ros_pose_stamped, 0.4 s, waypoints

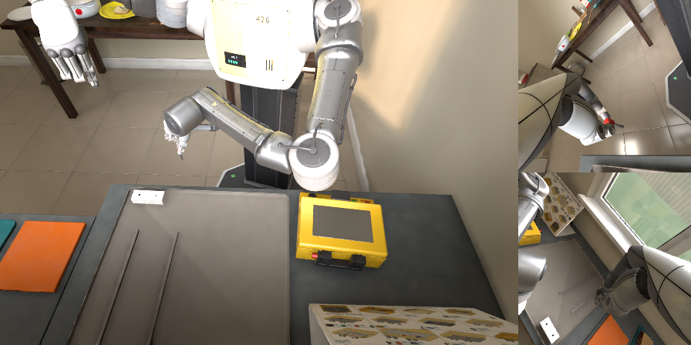R 485 -226 465, -1 0 -100, 77 64 -1, 0, tips 17 41 134, 20 53 135, 6 48 74, -11 45 66. L 334 -176 132, 14 -17 -98, 79 62 0, 1, tips 17 -38 134, 17 -62 135, 7 -48 68, -11 -47 60. Base. Camera 908 275 836, -61 -20 -77, -30 95 0
right_pose: {position: {x: 0.4852, y: -0.2260, z: 0.4647}, orientation: {x: -0.423, y: -0.906, z: 0.003, w: 0.002}}
right_gripper: {position: 0.0000}
right_thumb: {thumb_x: 0.0170, thumb_y: 0.0407, thumb_z: 0.1335}
right_index: {index_x: 0.0198, index_y: 0.0534, index_z: 0.1351}
right_middle: {middle_x: 0.0065, middle_y: 0.0475, middle_z: 0.0740}
right_ring: {ring_x: -0.0107, ring_y: 0.0448, ring_z: 0.0656}
left_pose: {position: {x: 0.3337, y: -0.1758, z: 0.1316}, orientation: {x: 0.435, y: 0.894, z: -0.048, w: 0.100}}
left_gripper: {position: 0.0007}
left_thumb: {thumb_x: 0.0165, thumb_y: -0.0382, thumb_z: 0.1342}
left_index: {index_x: 0.0171, index_y: -0.0621, index_z: 0.1354}
left_middle: {middle_x: 0.0069, middle_y: -0.0483, middle_z: 0.0680}
left_ring: {ring_x: -0.0110, ring_y: -0.0468, ring_z: 0.0602}
base: {forward: 0.0000, left: 0.0000, turn_left: 0.000}

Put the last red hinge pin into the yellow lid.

right_pose: {position: {x: 0.4852, y: -0.2254, z: 0.4649}, orientation: {x: -0.422, y: -0.906, z: 0.004, w: 0.002}}
right_gripper: {position: 0.0005}
right_thumb: {thumb_x: 0.0180, thumb_y: 0.0438, thumb_z: 0.1326}
right_index: {index_x: 0.0197, index_y: 0.0564, index_z: 0.1350}
right_middle: {middle_x: 0.0065, middle_y: 0.0471, middle_z: 0.0742}
right_ring: {ring_x: -0.0106, ring_y: 0.0441, ring_z: 0.0662}
left_pose: {position: {x: 0.3717, y: -0.1053, z: 0.1427}, orientation: {x: 0.253, y: 0.966, z: 0.035, w: 0.036}}
left_gripper: {position: 0.0009}
left_thumb: {thumb_x: 0.0183, thumb_y: -0.0551, thumb_z: 0.1284}
left_index: {index_x: 0.0197, index_y: -0.0452, index_z: 0.1295}
left_middle: {middle_x: 0.0068, middle_y: -0.0483, middle_z: 0.0678}
left_ring: {ring_x: -0.0110, ring_y: -0.0466, ring_z: 0.0602}
base: {forward: 0.0001, left: -0.0001, turn_left: 0.000}
